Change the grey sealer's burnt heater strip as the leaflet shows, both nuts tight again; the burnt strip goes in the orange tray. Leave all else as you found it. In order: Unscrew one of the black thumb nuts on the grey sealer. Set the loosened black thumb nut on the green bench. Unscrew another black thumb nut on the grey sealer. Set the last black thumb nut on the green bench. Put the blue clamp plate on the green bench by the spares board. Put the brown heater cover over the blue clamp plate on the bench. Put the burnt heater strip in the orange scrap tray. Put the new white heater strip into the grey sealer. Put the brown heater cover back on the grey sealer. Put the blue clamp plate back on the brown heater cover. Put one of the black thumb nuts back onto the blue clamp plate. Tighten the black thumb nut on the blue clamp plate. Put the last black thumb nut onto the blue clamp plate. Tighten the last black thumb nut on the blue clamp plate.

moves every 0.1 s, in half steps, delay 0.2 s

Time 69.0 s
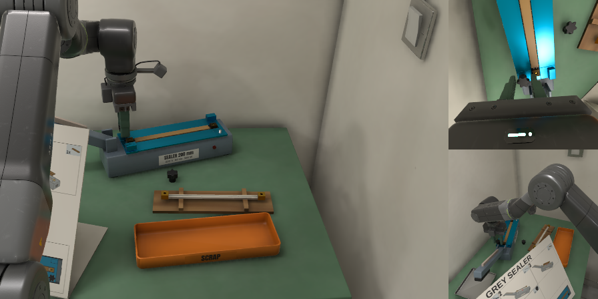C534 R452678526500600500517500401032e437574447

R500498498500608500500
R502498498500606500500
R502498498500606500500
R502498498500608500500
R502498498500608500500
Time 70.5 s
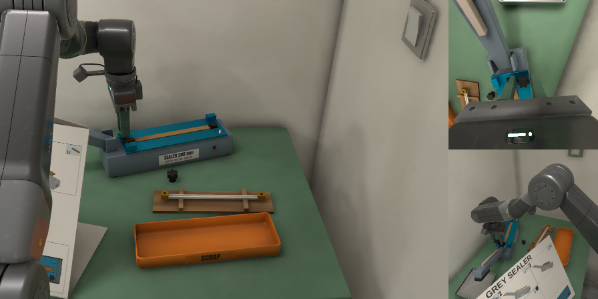C534 R452678526500600500489500599032e437574447

R502498498500608500500
R500498498502604500500
R502498498502584500500
R502498498500560500500
R502498498500532500500
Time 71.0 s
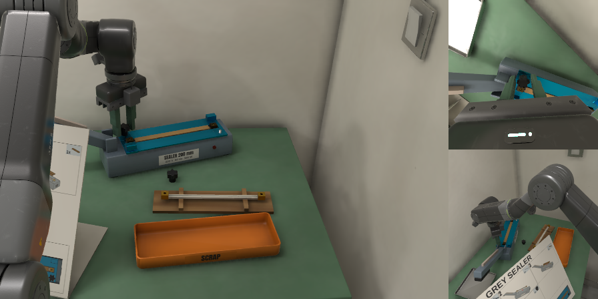C534 R452678526500600500578500563032e437573447

hold
hold
R500498498500500500468
hold
hold
hold
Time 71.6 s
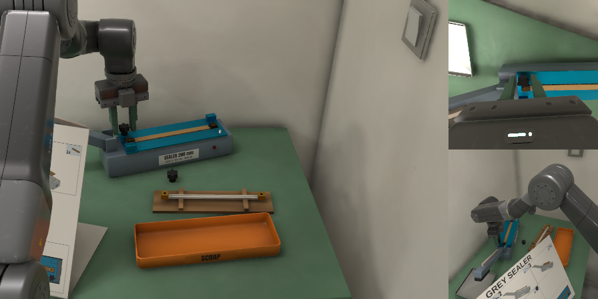C534 R452678527500600500589500545032e437574447

hold
hold
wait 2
R501498496500476500500
R501498496500450500500
R501498496500424500500
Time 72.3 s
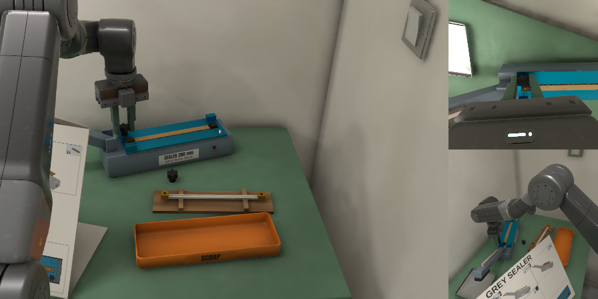C534 R452678527500600500588500548024e437574447

R501498496500402500500
R502498498500394500500
R502498498500394500500
R502498498500394500500
R502498498500394500500
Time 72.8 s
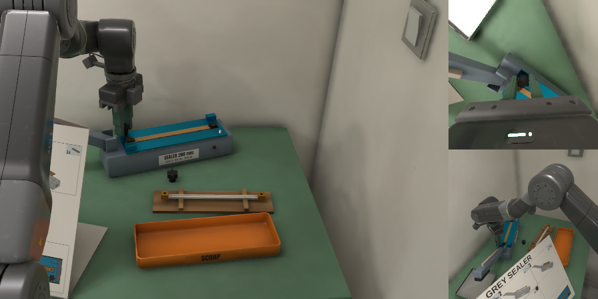C534 R452678526500600500533500595024e437574447

R502498498500392500500
R502498498500392500500
R502498500500394500500
R502498500500394500500
R500498500500392500500
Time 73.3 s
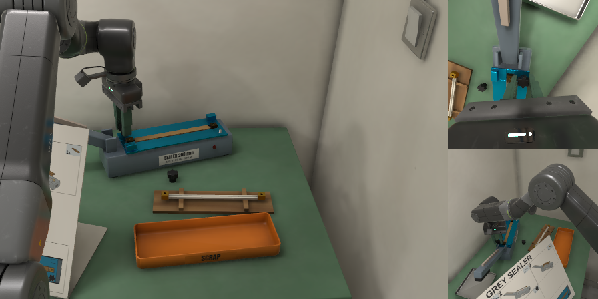C534 R452678526500600500428500570024e437573446

R500498500500392500500
R500498500500394500500
R500498500500394500500
R500498500500392500500
R500498500500392500500
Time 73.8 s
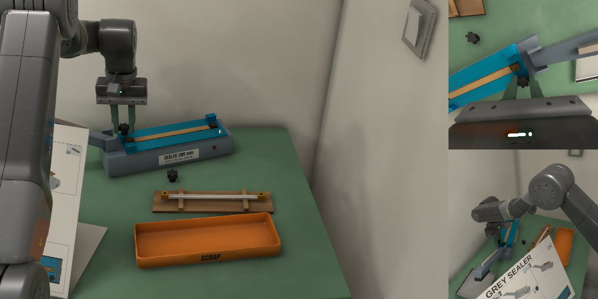C534 R452678526500600500401500484024e437573446

R500498500500394500500
R498500500502394500500
R498500500502392500500
R498500498500392500500
R498500498500394500500
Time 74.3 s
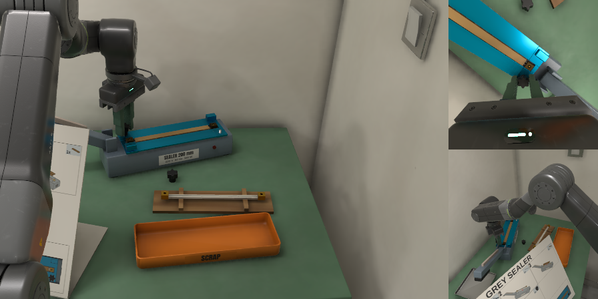C534 R452678526500600500463500407024e437574447

R498500498500394500500
R498500498500392500500
R498500498500396500500
R497500496500416500500
R497500496500440500510
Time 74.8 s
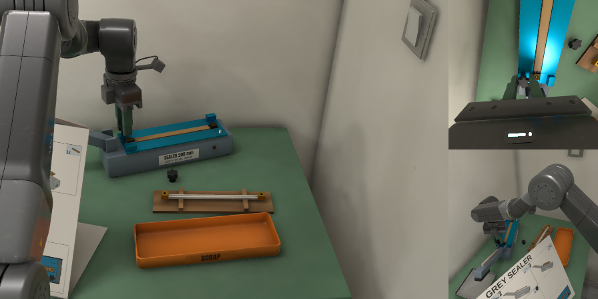C534 R452678526500600500561500421024e437574447

R499500496500468500508
hold
hold
hold
R500498498
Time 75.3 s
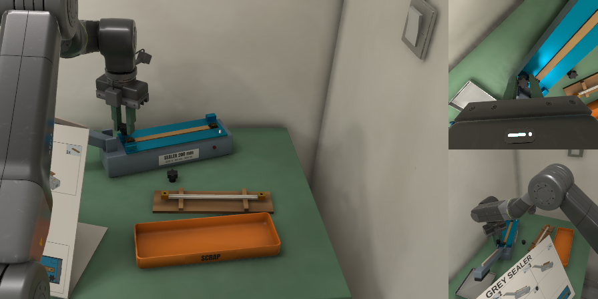C534 R452678526500600500591500458031e437574447

R500498498500504500500
R500498498500522500500
R502498498500546500500
R502498498502576500500
R502498498502598500500
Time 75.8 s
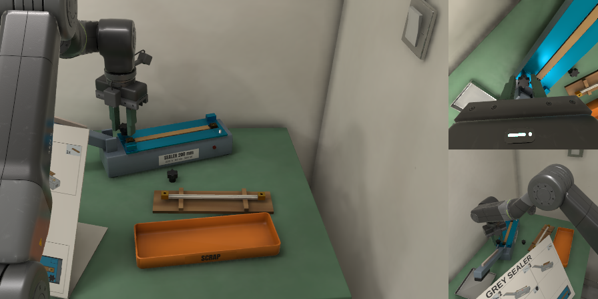C534 R452678526500600500585500447032e437574447

R500496498500604500500
R500498498500606502500
R502498498500608500500
R502498498500608500500
R500498498500606500500
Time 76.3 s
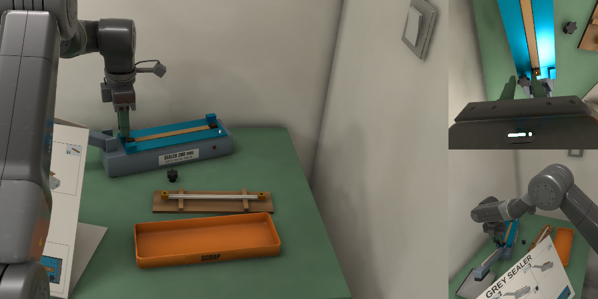C534 R452678526500600500517500401032e437574447

R501498496500606500500
R501498496500606500500
R502498498500606500500
R500498498500608500500
R500498498500608500500
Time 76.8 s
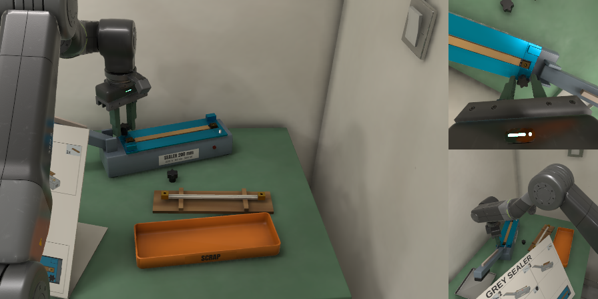C534 R452678526500600500424500435032e437574447

R500498498502606500500
R502498498502606500500
R502498498500606502500
R502498498500606502500
R502498498500608500500
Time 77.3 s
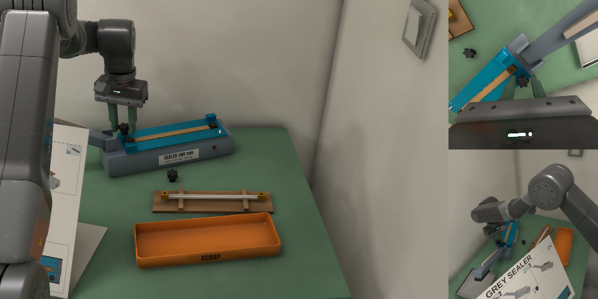C534 R452678526501600500405500532032e437573446

R500498498500608500500
R500498498500606500500
R502498498500606500500
R502498498500606500500
R501498496500606500500
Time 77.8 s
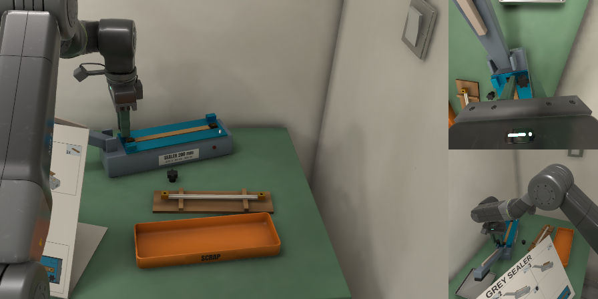C534 R452678527500600500489500599032e437574447

R499498496502608500500
R500498498502604500500
R500498498500584500500
R502498498500560500500
R502498498500532500500
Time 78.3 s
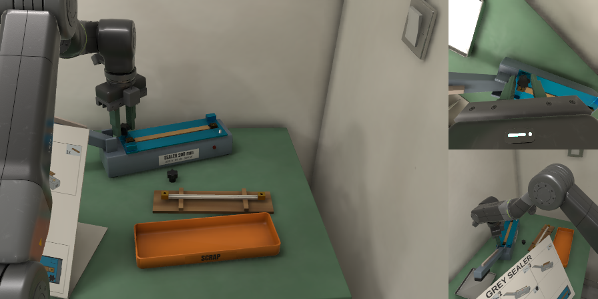C534 R452678526500600500578500563032e437574447

hold
hold
R502498498502500500468
hold
hold
